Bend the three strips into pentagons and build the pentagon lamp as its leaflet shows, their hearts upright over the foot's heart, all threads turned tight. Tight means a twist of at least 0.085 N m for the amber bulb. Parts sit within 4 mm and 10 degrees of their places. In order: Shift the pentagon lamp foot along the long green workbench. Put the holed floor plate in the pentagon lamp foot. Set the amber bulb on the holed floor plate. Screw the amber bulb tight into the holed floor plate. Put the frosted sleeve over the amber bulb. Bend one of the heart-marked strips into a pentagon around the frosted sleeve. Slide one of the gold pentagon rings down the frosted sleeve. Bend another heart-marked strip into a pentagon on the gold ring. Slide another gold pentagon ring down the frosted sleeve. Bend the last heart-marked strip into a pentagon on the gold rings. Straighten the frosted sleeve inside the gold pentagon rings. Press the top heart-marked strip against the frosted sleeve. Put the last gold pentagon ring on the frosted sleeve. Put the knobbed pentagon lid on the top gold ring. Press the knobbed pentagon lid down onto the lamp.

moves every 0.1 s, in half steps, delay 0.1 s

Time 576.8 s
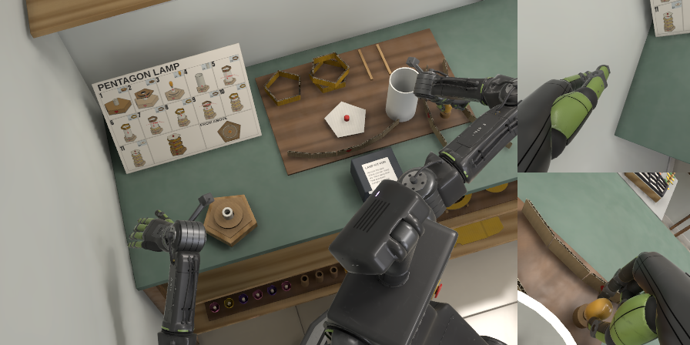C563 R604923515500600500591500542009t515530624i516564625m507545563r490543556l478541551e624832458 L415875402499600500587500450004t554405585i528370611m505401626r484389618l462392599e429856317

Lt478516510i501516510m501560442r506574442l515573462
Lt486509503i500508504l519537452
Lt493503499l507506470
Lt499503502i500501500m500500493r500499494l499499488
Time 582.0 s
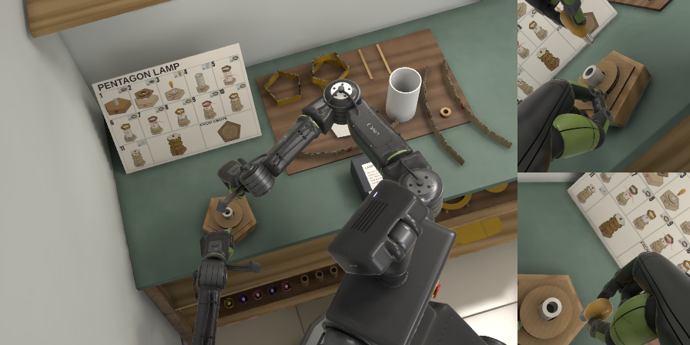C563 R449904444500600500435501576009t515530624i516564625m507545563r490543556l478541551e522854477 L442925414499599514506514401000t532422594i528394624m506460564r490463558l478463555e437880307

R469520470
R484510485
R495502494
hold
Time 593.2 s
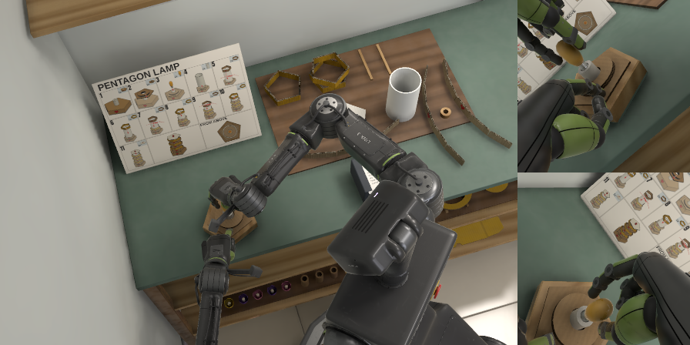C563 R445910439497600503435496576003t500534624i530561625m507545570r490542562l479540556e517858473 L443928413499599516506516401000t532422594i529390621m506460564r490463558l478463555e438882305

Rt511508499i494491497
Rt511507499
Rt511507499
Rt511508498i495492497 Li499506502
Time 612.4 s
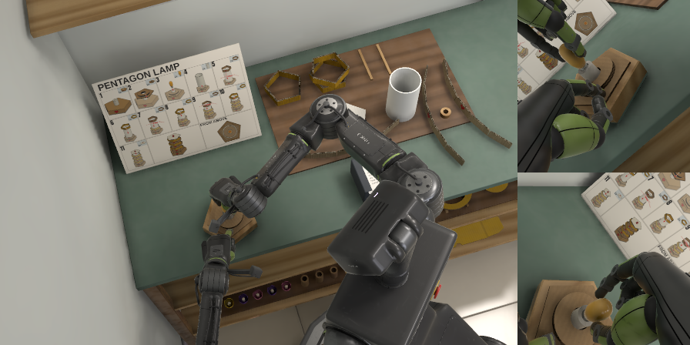C563 R445911439497600503435496576012t505529624i526566625m507545570r490542562l479540556e517859473 L443928413499599516506516402000t532422594i529390622m506460564r490463558l478463555e438882305

Rt502511499i498490498 Li499504501
Rt509513499i493488497 Li499505502
Rt511508499 Li499505502
Rt511507499
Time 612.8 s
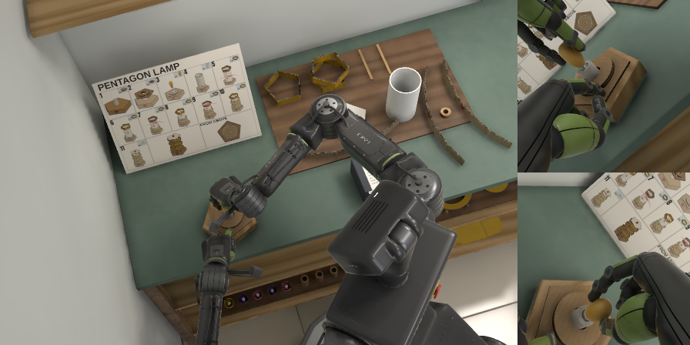C563 R445911439497600503435496576000t502537624i527558625m507545570r490542562l479540556e517859473 L443928413499599516506516401000t532422594i529389621m506460564r490463558l478463555e438882305

Ri496492497
Rt511507498i495492496 Li499506502
Rt512508497i494492496
Rt513509497i494491496
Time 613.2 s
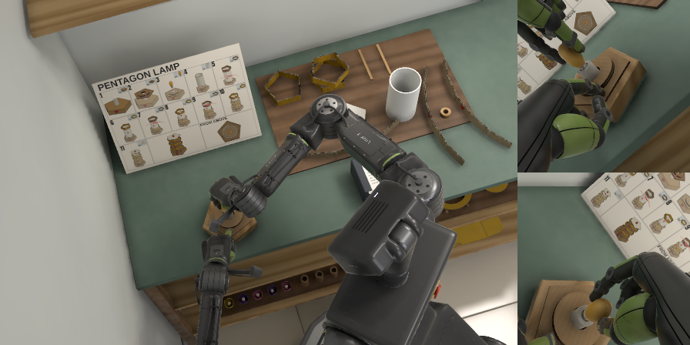C563 R445911439497600503435496576003t505534624i525560625m507545570r490542562l479540556e517859473 L443928413499599516506516401000t532422594i529390621m506460564r490463558l478463555e438882305

Rt512510496i494490496
Rt511512496i495489496 Li500506502
Rt510513495
Rt504500500i497501500
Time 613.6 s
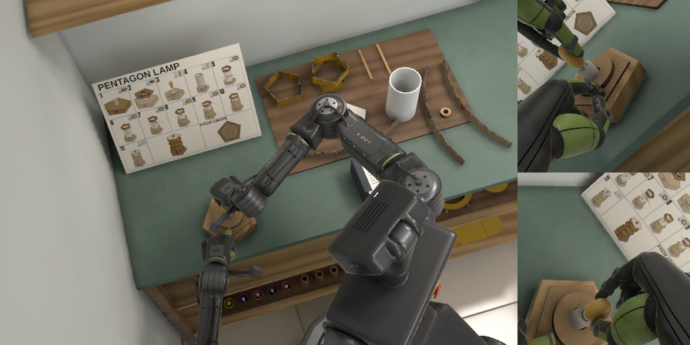C563 R445911439497600503435496576008t513531624i517564625m507545570r490542562l479540556e517859473 L443928413499599516506516401000t532422594i529390621m506460564r490463558l478463555e438882305

Rt503498500i499503500
R501498498t501495500i499505500
Rt499496500i501503500
R502500501t492498500i506501500
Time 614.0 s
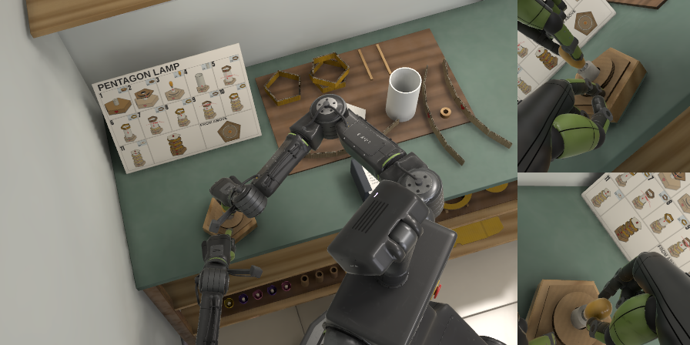C563 R445911439497600503435496576014t517528624i515567625m507545570r490542562l479540556e517859473 L443928413499599516506516401000t532422594i529390621m506460564r490463558l478463555e438882305

R502500501t486503500i512497500
Rt484507500i514494500
Rt490509499i510493499
Rt499510499i502491499
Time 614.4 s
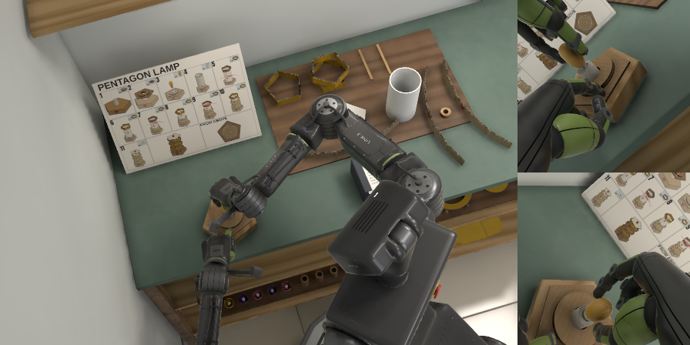C563 R445911439497600503435496576009t501530624i528564625m507545570r490542562l479540556e517859473 L443928413499599516506516401000t532422594i529390621m506460564r490463558l478463555e438882305

Rt507512498i495488497
Rt510512498i493487497
Rt511507500i495492498
Rt511506499
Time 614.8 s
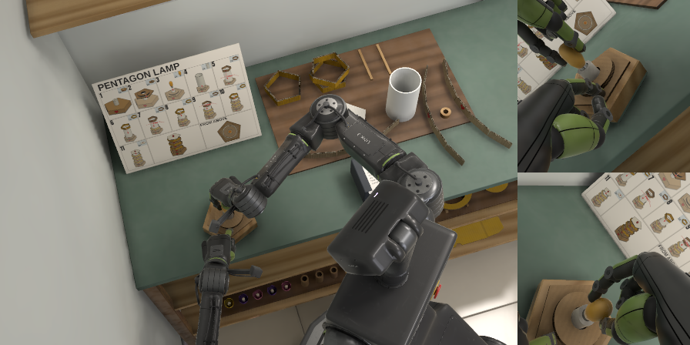C563 R445911439497600503435496576000t502537623i528558625m507545570r490542562l479540556e517859473 L443928413499599516506516401000t532422594i529390621m506460564r490463558l478463555e438882305

Rt512507499i495493497
Rt512508497i494492496
Rt512509497i493492496
Rt512510496i494491496 Li499506503
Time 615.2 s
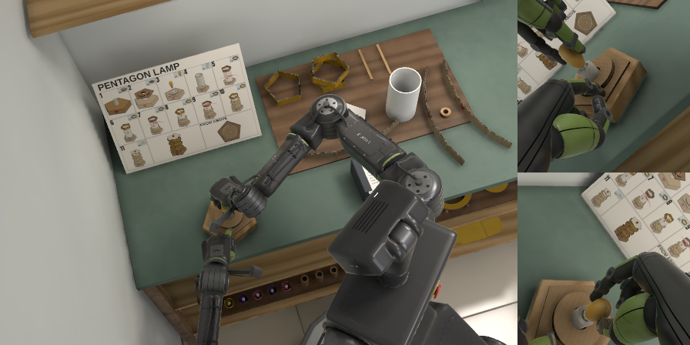C563 R445911439497600503435496576004t506533624i524561625m507545570r490542562l479540556e517859473 L443928413499599516506516401000t532422594i529390621m506460564r490463558l478463555e438882305

Rt511511496i495489496
Rt510512496
Rt509513496 Li499505502
Rt504499500i498502500
